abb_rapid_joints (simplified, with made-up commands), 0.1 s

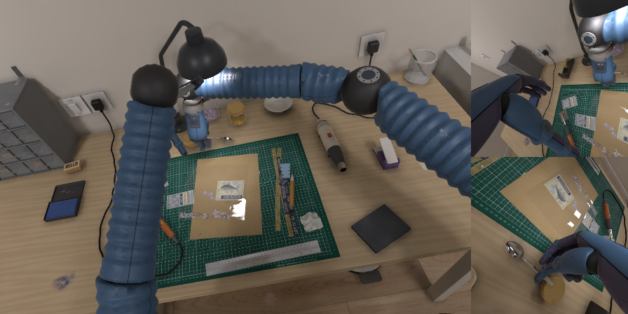R joints 109 25 -100 51 109 -85 -102, 1004 -272 794, 33 -33 -88, -49 74 -46, 17, tips 15 25 145, 24 58 142, 6 57 142, -8 32 70. L joints 101 10 -58 78 47 -101 53, 890 -68 1033, 0 0 -100, -100 0 0, 116, tips 15 27 139, 23 -111 142, 6 -111 142, -11 -112 137. Torso joints 181. Camera 358 172 1574, 49 -42 -77, -77 -61 -16
T_ROB_R: MoveAbsJ [108.7,25.3,-100.3,51.3,109.1,-84.5,-101.9], v10, fine, tool0;
T_ROB_R: g_MoveTo 17.1;
T_ROB_R: Set_thumb [14.7,25.4,144.6];
T_ROB_R: Set_index [24.2,57.8,142.4];
T_ROB_R: Set_middle [6.5,57.1,142.4];
T_ROB_R: Set_ring [-8.5,31.6,70.1];
T_ROB_L: MoveAbsJ [101.1,10.3,-58.1,78.0,47.2,-100.6,52.5], v10, fine, tool0;
T_ROB_L: g_MoveTo 116.2;
T_ROB_L: Set_thumb [15.1,26.8,138.8];
T_ROB_L: Set_index [23.1,-110.9,142.2];
T_ROB_L: Set_middle [6.0,-110.8,142.1];
T_ROB_L: Set_ring [-10.5,-111.5,137.5];
Set_torso [180.7];

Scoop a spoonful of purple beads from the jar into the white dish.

T_ROB_R: MoveAbsJ [109.7,24.0,-102.8,53.1,104.6,-82.8,-97.1], v100, fine, tool0;
T_ROB_R: g_MoveTo 17.0;
T_ROB_R: Set_thumb [14.7,25.9,144.8];
T_ROB_R: Set_index [24.1,57.8,142.4];
T_ROB_R: Set_middle [6.5,57.2,142.4];
T_ROB_R: Set_ring [-8.5,31.6,70.2];
